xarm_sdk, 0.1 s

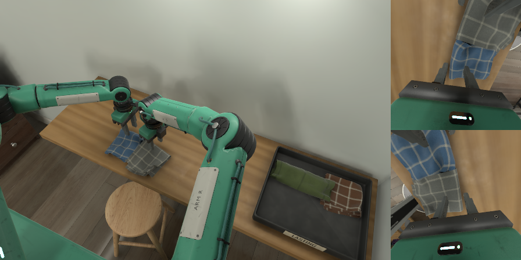R 601 106 54, -5 5 -100, 97 -24 -6, 40. L 622 234 56, -6 -4 -100, -100 6 6, 40. Base. Camera 127 -269 927, 55 24 -80, 40 -92 0
right.set_servo_cartesian([601.4, 105.9, 54.0, -176.6, -1.9, 76.0])
right.set_gripper_position(307)
left.set_servo_cartesian([622.0, 233.7, 55.5, 176.4, -2.3, -93.3])
left.set_gripper_position(309)
base.move(0.0, 0.0, 0.0)

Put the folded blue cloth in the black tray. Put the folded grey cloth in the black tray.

right.set_servo_cartesian([600.5, 106.4, 50.0, -176.6, -1.9, 76.8])
left.set_servo_cartesian([621.5, 234.1, 51.4, 176.4, -2.3, -93.3])
base.move(0.1, -0.2, 0.0)
